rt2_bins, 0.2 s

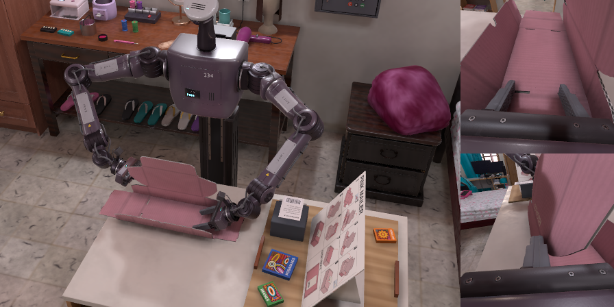R 448 -101 81, 11 96 -24, 99 -11 1, 0. L 523 116 15, 1 -87 -50, -100 0 -2, 72. Base. Camera 1827 580 1450, -75 -20 -63, -27 96 1

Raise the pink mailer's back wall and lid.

0 132 126 112 126 127 141 252 128 128 128 128 128 128 85 128 128 128
